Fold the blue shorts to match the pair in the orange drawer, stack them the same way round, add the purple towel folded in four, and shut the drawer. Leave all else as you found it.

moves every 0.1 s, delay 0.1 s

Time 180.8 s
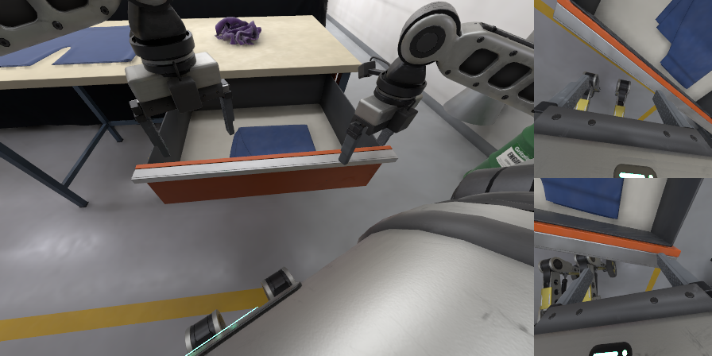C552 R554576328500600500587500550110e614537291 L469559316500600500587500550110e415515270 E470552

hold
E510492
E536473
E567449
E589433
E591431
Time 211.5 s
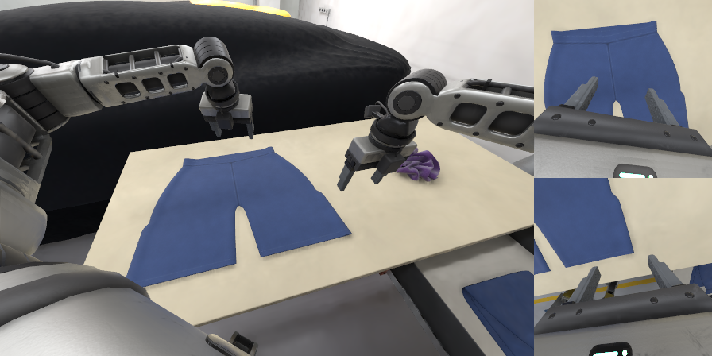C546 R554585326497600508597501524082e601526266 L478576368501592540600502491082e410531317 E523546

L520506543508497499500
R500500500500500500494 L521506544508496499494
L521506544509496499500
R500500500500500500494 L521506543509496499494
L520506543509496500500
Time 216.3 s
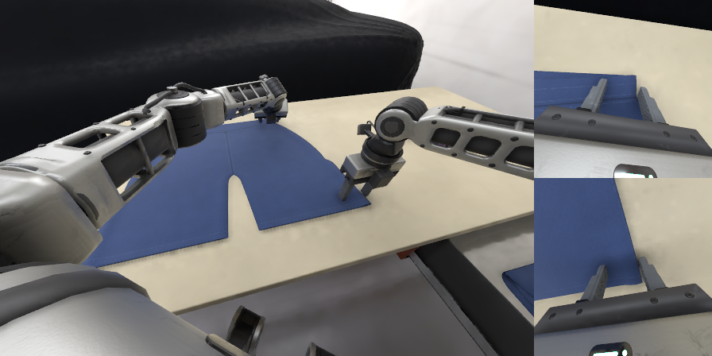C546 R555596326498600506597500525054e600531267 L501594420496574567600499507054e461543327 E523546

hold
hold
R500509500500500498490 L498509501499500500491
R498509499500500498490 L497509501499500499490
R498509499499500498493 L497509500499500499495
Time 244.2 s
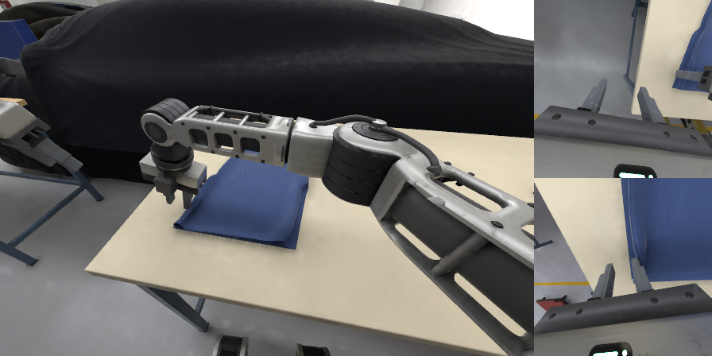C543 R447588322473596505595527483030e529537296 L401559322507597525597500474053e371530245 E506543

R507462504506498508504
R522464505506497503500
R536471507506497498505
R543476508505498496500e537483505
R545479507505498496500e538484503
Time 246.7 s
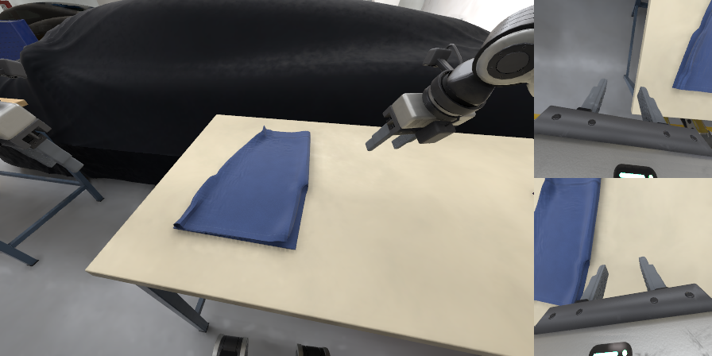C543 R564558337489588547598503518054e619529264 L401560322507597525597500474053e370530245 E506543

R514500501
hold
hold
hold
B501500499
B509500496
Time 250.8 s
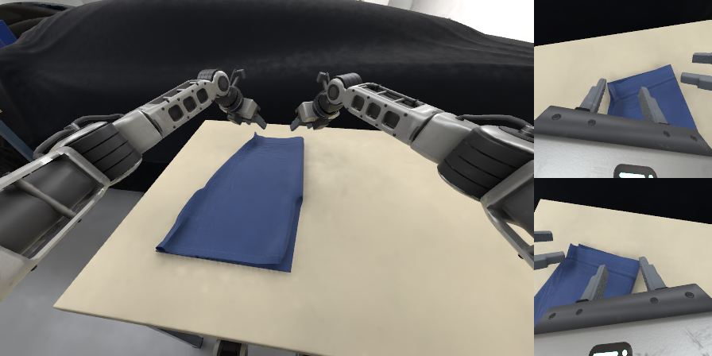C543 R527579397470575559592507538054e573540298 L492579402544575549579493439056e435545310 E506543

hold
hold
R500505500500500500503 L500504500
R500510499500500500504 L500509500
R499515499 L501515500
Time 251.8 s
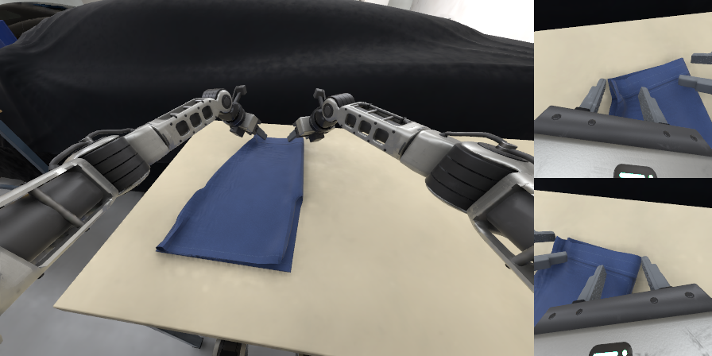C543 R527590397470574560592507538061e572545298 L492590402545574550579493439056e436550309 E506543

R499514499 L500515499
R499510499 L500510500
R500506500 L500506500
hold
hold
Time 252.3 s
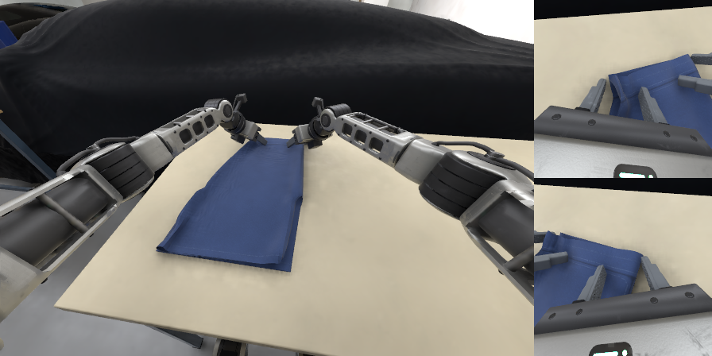C543 R527595397469573561592508537061e571549298 L492595402545573551579493439056e437553309 E506543

R498506499499500499490 L501506499499500501494
R497506499499500499490 L502506498499500501488
R497505498499499499490 L503506497
R497505498499500499490 L503506497499500501482
R498506499499500499495 L503506497
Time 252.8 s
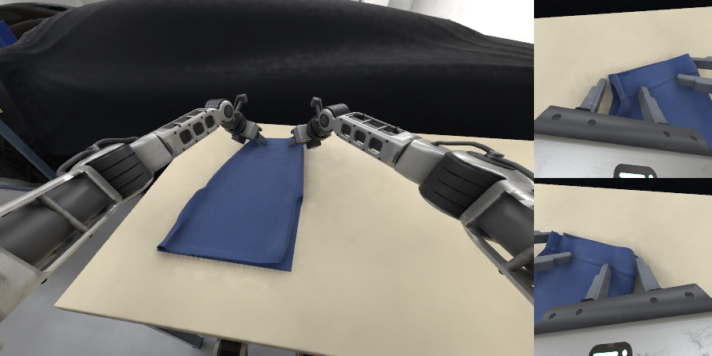C543 R525595397469573560592507538041e571549298 L493595402546573551579493439056e437553309 E506543

R497506499499500499490 L503506497499501501476
R497506498 L501506498
R499506498499500499492 L500506499499500502490
R498506498 L501506498499500502490
R499507499499500499494 L500507499499499502495
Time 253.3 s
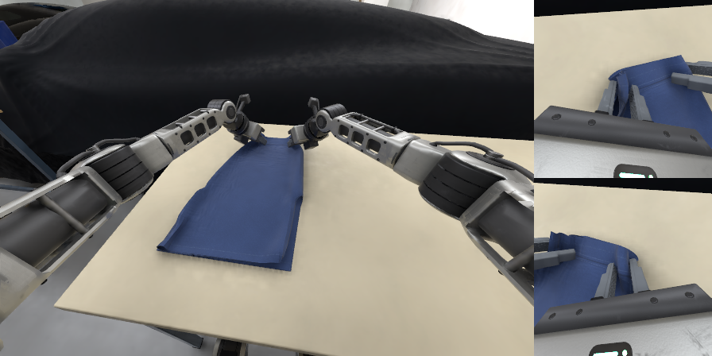C543 R523595396469573561592508538024e571549298 L495595400546573550579492439023e437554309 E506543

R498507498 L501507498
R499507498499500499492 L500507498499500501490
R497507498 L501507498
R499507499498501499494 L500507498499500501495
R499507499498500498494 L500507498499500502495
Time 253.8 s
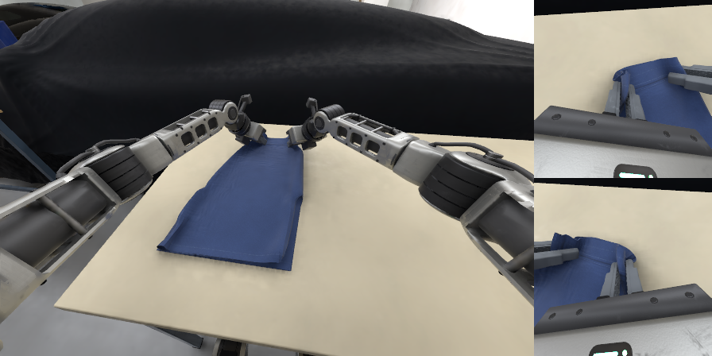C543 R521594395469573561592508538008e571549298 L496594399546573550579492439007e436554308 E506543

hold
R501507499499500499500
hold
hold
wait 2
R501499499 L498499499
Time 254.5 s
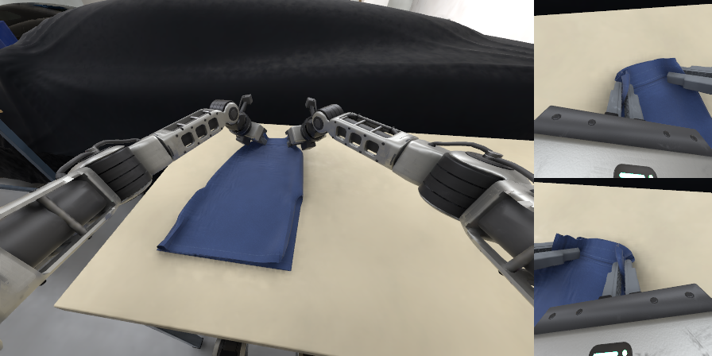C543 R521594395469573561592507538008e571549298 L496594399546573551579493439007e436554308 E506543

R501490498 L498490497e493491502
R500477496e508485501 L498477495
R499467494e511481500 L498467493
R500465491e512480501 L498465490
R499467489e513485498 L498467488
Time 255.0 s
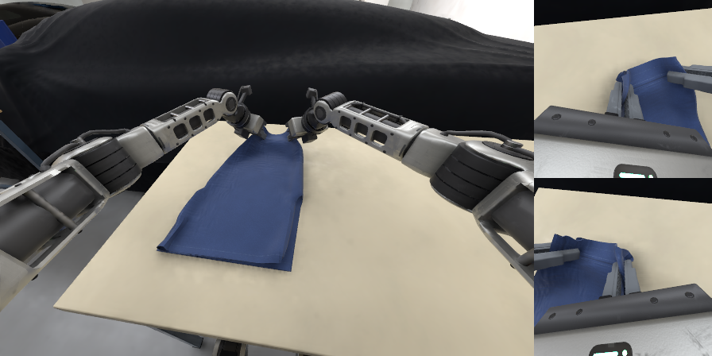C543 R520586393470574560592507538008e574544298 L496586397545574550579493439007e432550309 E506543

R499467486e514486497 L498467486
R498468483e514485497 L497468484
R498470481e515484496 L497469481
R498472480 L497471480
R498472478 L497472479
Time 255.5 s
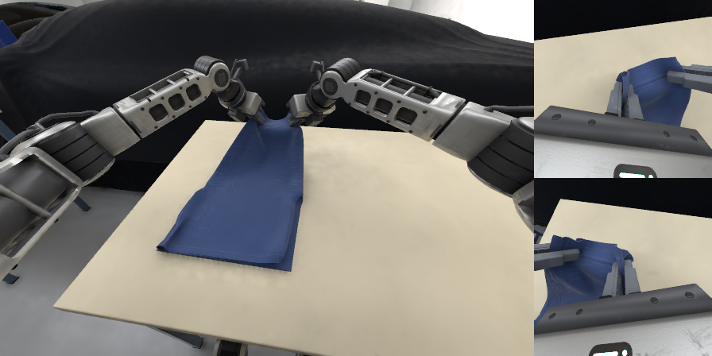C543 R519568385470574560592507538008e581535296 L495568388545574550579493439007e424543308 E506543

R497473477 L497473477
R497475475 L496475474
R497477473 L496477473
R497479471 L496479472
R496481470 L496481471
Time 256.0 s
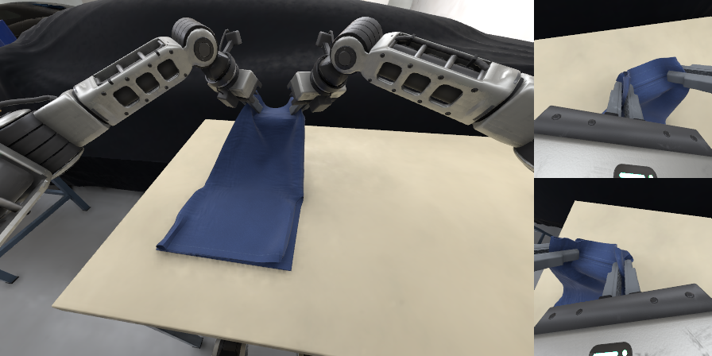C543 R518553372470574560592507538008e588528293 L493553375545574550579493439007e416538306 E506543

R496482470 L495482469
R496484470 L495484469e484491492
R497488476 L497488476
R498492483 L498492484
R499498492 L499497492
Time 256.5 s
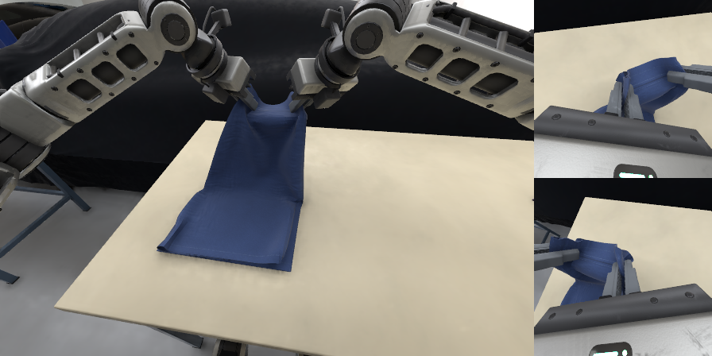C543 R516545356470574561592507538008e594524290 L491546360545574550579493439007e408536302 E506543

hold
hold
hold
hold
hold
B496500500
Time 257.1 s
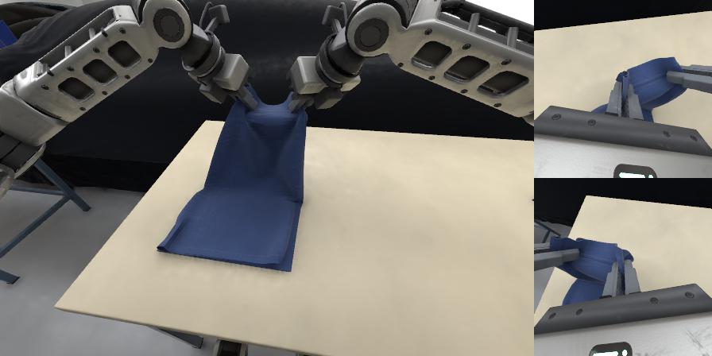C543 R515545354470574560592507538008e594524289 L491545358545574550579493439007e408535302 E506543

B484500500
B468500500
B454500500
B447500500
B448500500
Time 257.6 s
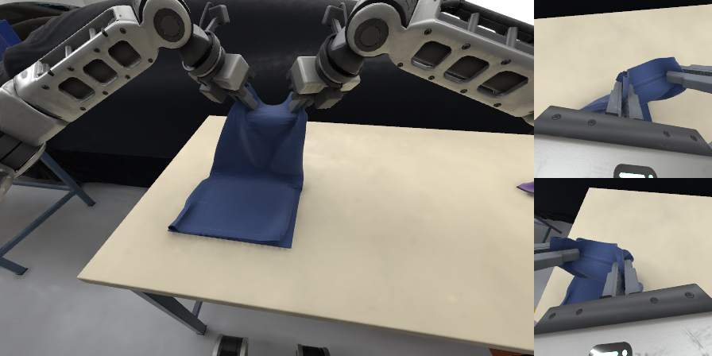C543 R515545354470574560592507538008e594524292 L491545358545574550579493439007e408535305 E506543

B455500500
B467500500
R501500501 B484500500
hold
hold
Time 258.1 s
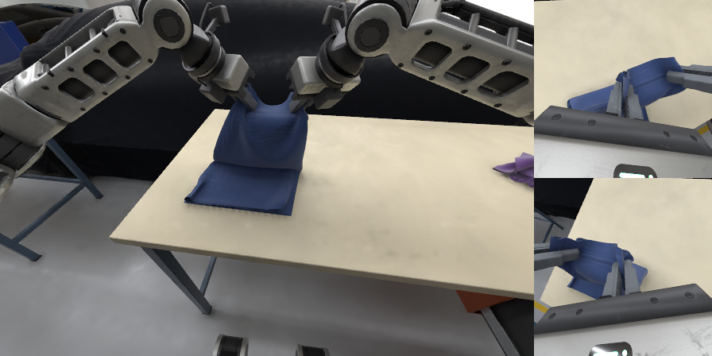C543 R515544354470574560592507538008e594524290 L491544358545574550579493439007e408535302 E506543

hold
hold
hold
hold
R500500500
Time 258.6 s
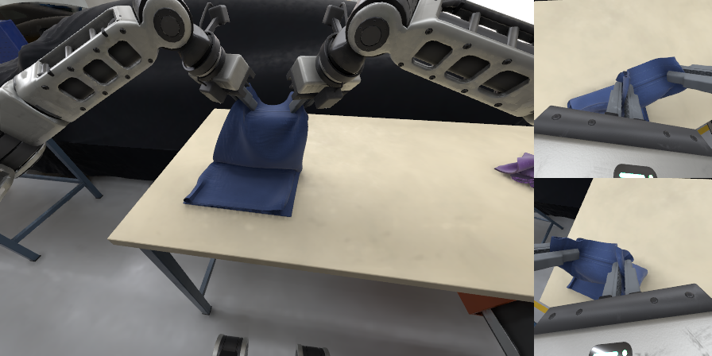C543 R515545354470574560592507538008e594524289 L491545358545574550579493439007e408535302 E506543

hold
hold
hold
hold
L500500500
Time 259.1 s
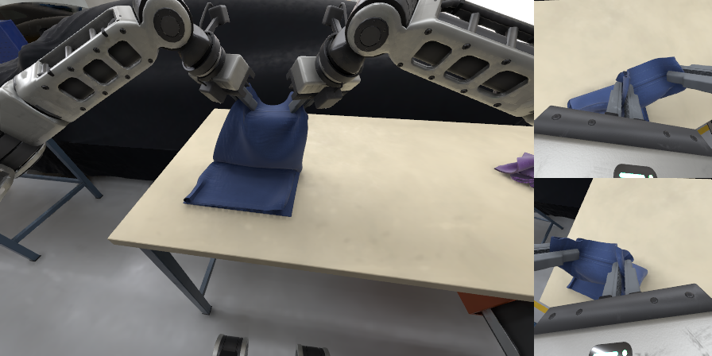C543 R515545354470574560592507538008e594524289 L491545358545574550579493439007e408535302 E506543

hold
Re501498500 Le499498500
Re502496499 Le498496498
R500501500e502494499 L500501500e497494497
Re503493499 Le496493497
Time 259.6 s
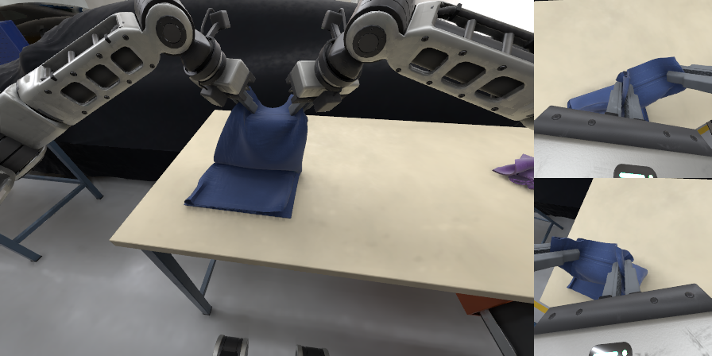C543 R515547354470574560592507538008e594525289 L491547358545574550579493439007e407537302 E506543

Re503491499 Le496491497
Re503491499 Le497491497
Re503490499 Le497490497
Re502490499 Le497489497
Re502491499 Le497490497
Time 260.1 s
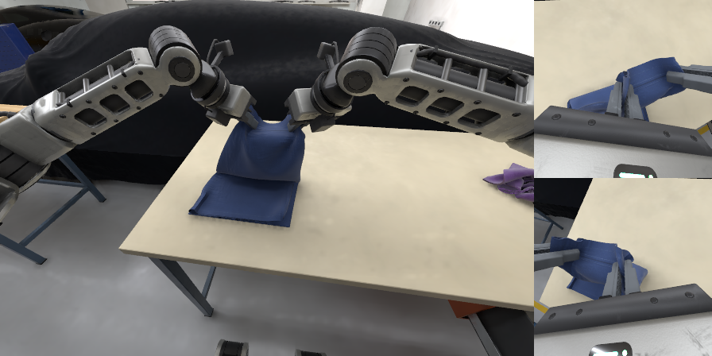C543 R515558354470574560592507538008e595531289 L491558358545574550579493439007e406542300 E506543

Re502491499 Le497490497
Re502491499 Le498491497
R501499500e501493499 L500499500e498492498
R501499499e501495499 Le499494498
Re500496500
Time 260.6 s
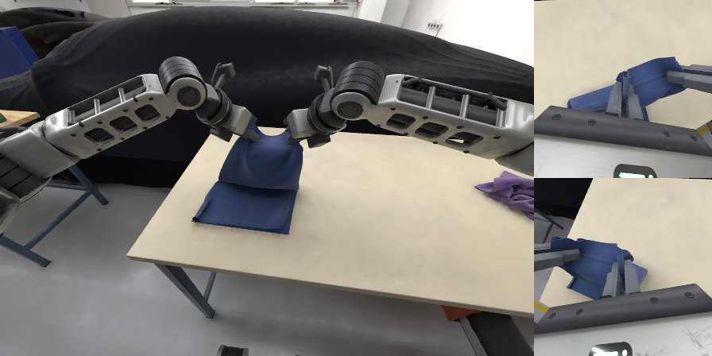C543 R515566354470574560592507538008e596535289 L491566358545574550579493439007e405545299 E506543

Re500497500 Le499498499
hold
hold
L499500499
hold
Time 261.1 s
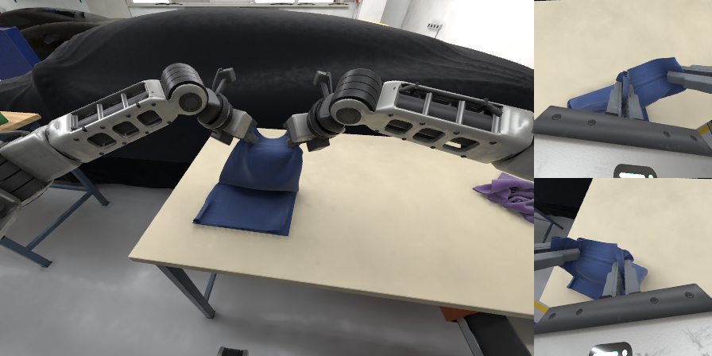C543 R515568354470574560592507538008e596536289 L491568358545574550579493439007e404546298 E506543

hold
hold
R499502492502500501500 L498502492501500499500
R497505483503500501500 L496505483503500498500
R495510475505500502500 L494510475505499497500
R495513471506501502500 L493514470506499496500
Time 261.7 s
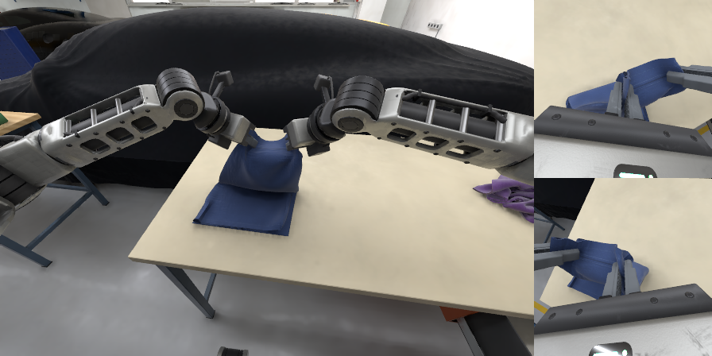C543 R515569350469572562592507538008e597537287 L490569354546573551579493439007e402547296 E506543

R495518469506501503500 L493518469505500495500
R495520470507501503500 L493519470505500495500
R496523471507500502500e505520492 L494522471505499496500
R496524472506500502500 L495524472505499497500
R497526474505501502500 L495526474505500497500
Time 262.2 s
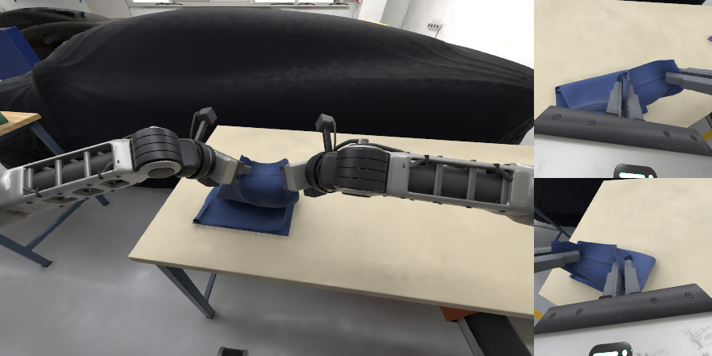C543 R512578335466562571592507538008e601546283 L487578338551563559579493439007e391554284 E506543

R497527476505501502500 L495527476504500497500
R497529478504500502500 L496530478504499497500
R498531480504500501500 L497531480504499497500e493512479
R499532481504500501500 L497532481504500498500
R498531482504500502500e499523486 L497531483503500498500
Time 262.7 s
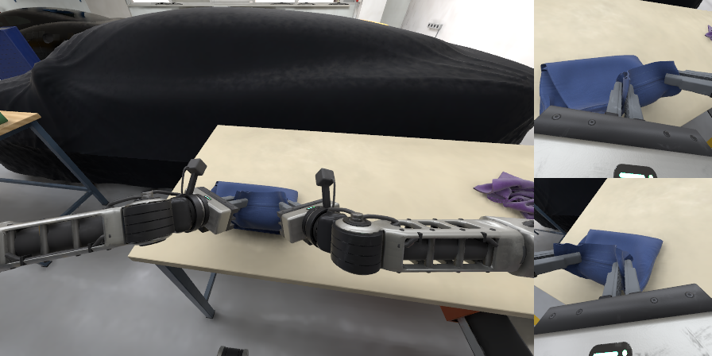C543 R510594322464555576592507538008e602561277 L485594325554554564579493439007e385562271 E506543

R499525486503501501500e498518489 L498525486503500498500
R499517491502501500500e498512493 L498517491
R500509496501500500500 L499509496
hold
hold
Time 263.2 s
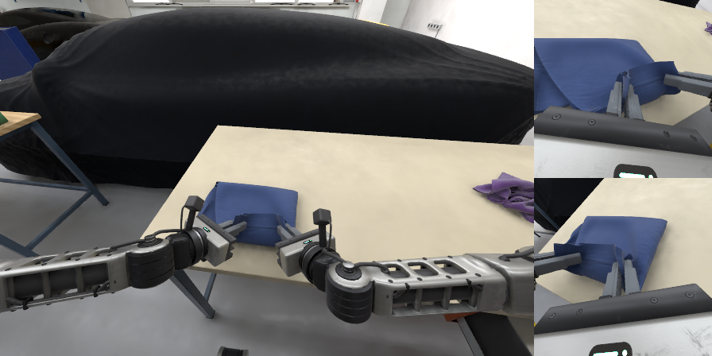C543 R509605315464550579592507538008e601570272 L484605319556550566579493439007e384567264 E506543

R500500500
R500498501 L499498501
R501492505 L500492505
R502484510 L501484511
R503477518 L502477518
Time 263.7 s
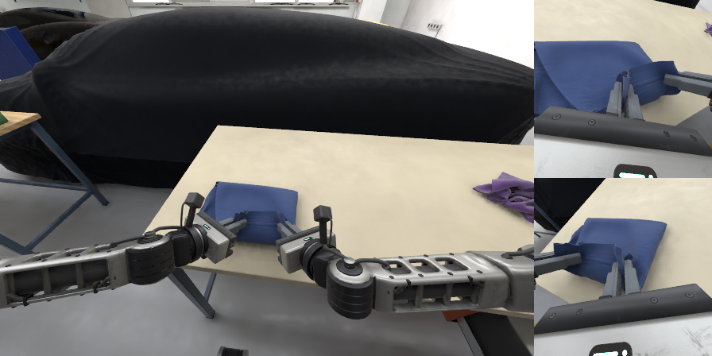C543 R510603317464550579592507538008e601569272 L484603320556550566579493439007e384567264 E506543

R504472524 L503472524
R504473529e503476513 L503473529
R505476531e502475512 L504476531
R505478534499500500500 L504479533499500501500
R505481535 L504481535
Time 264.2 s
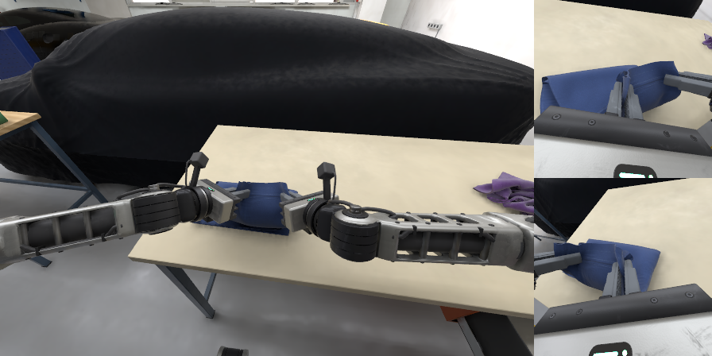C543 R511590331464550578592507538008e603558278 L486590334556550566579493439007e387562274 E506543

R505483536499500499500 L504483536499500501500
R505486535498500499500 L504485535
R505490528 L504490528499500501500
R503494519e498490505 L503494520
R502497510 L501497510
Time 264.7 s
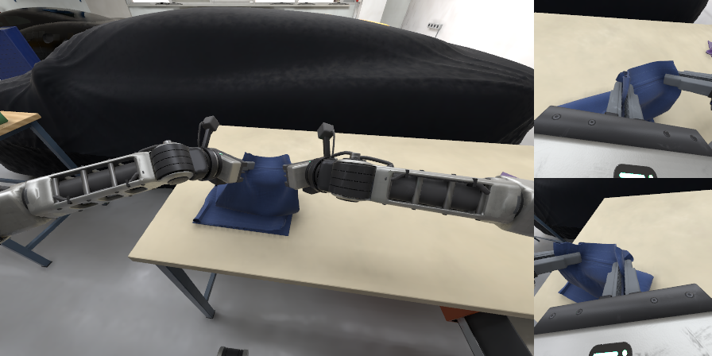C543 R514582348464553577592508538008e602550282 L489582352555553564579493439007e393557285 E506543

hold
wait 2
L499500500
hold
hold
R501492502 L500492502
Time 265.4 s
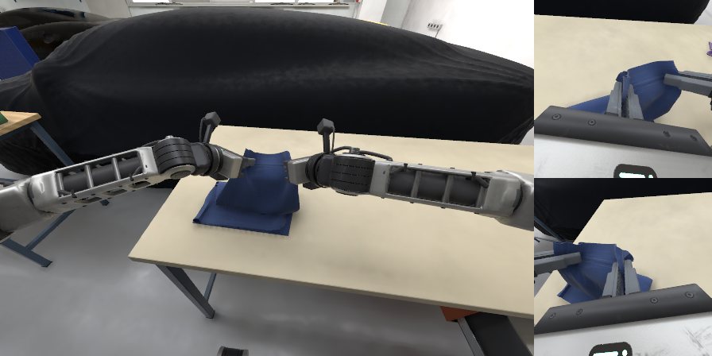C543 R514582350464553577592508538008e601548283 L489581353555553565579493439007e394557286 E506543

R501483505 L500484505
R502475510 L501475510e503486509
R502471514 L501471513e504483511
R503470518 L502471518
R503474521 L503475522
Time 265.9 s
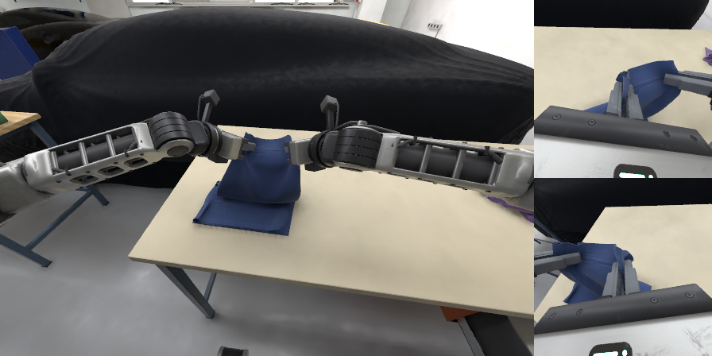C543 R515570355464553577592508538008e601542284 L489570358555553565579493439007e395551289 E506543

R504483527500500499500 L503483527
R504492531499500499500 L504492531499500501500
R505498534e488491509 L504498534
R505501534499500499500 L504501534499499501500
R505504534499500499500 L504504533
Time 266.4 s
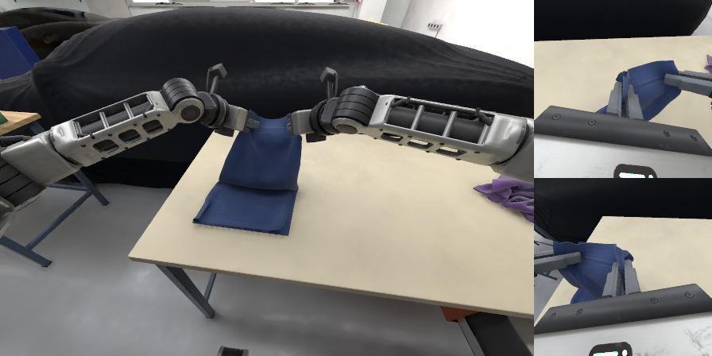C543 R517564371464554576592507538008e597536288 L491564374555554564579493439007e403547297 E506543

R505505533 L504505533499500501500
R504505526499500500500 L503505526
R503505517 L502504518
R502503508 L501502509
hold
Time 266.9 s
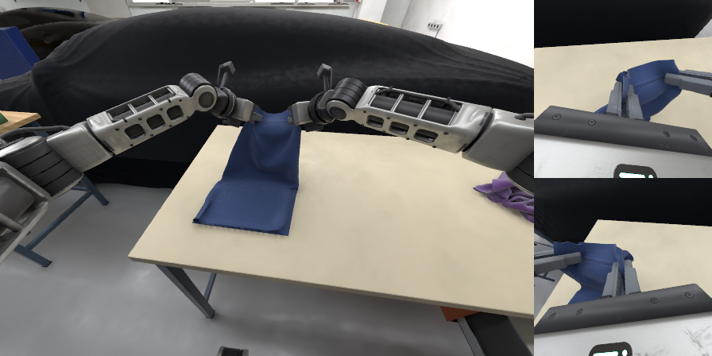C543 R519566385464555575592508538008e590535292 L493567388554556563579493439007e413547303 E506543

hold
hold
hold
hold
hold
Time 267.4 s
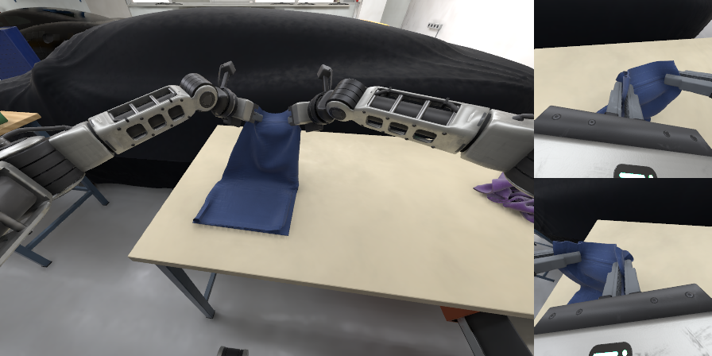C543 R519567385464555575592507538008e589535292 L493566388554556563579493439007e413547303 E506543

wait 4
R500507497 L499508496
R499515492501500500500 L498515491501500500500
R498520482502501500500 L497519482502500499500e485509490
R497518473503501501500 L496518474502500498500
R496512467 L495513467
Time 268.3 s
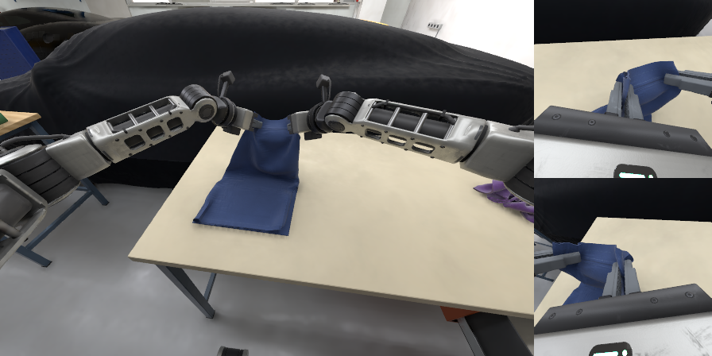C543 R518572381465554576592507538008e591539291 L493572384554554564579493439007e410550300 E506543

R496507464e514506490 L495507464
R495504463 L494504463
R495504463 L494504463
R496508464 L495507464
R496511465 L495511465
